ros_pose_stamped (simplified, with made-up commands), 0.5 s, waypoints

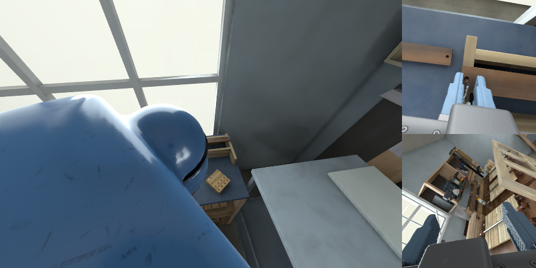R 169 -760 1670, -9 -100 -1, -72 7 -69, 94. L 350 697 969, 17 40 -90, 92 -38 0, 18. Base. Head 62 46. Camera 68 71 1762, 33 61 -72, 88 -47 0
right_pose: {position: {x: 0.1686, y: -0.7604, z: 1.6698}, orientation: {x: 0.252, y: -0.664, z: 0.634, w: 0.306}}
right_gripper: {position: 0.0940}
left_pose: {position: {x: 0.3497, y: 0.6973, z: 0.9693}, orientation: {x: -0.811, y: -0.541, z: -0.186, w: 0.125}}
left_gripper: {position: 0.0184}
base: {forward: 0.0000, left: 0.0000, turn_left: 0.000}
head: {pan: 1.078, tilt: 0.803}

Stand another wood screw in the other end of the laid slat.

right_pose: {position: {x: 0.1687, y: -0.7604, z: 1.6698}, orientation: {x: 0.252, y: -0.664, z: 0.634, w: 0.306}}
left_pose: {position: {x: 0.3499, y: 0.6972, z: 0.9699}, orientation: {x: -0.810, y: -0.541, z: -0.186, w: 0.125}}
left_gripper: {position: 0.0133}
base: {forward: 0.0000, left: -0.0001, turn_left: 0.000}
